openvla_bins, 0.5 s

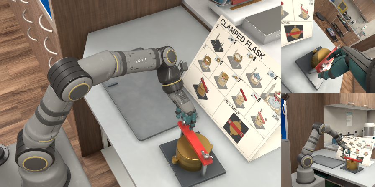R 138 85 1194, 2 70 72, 56 59 -59, 30, tips 11 10 106, 13 69 107, 6 36 61. Base. Camera 1038, 0 -70 -72

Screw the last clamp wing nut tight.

128 117 116 128 103 102 155 129 126 128 128 129 128 128 128 128 128 128 128
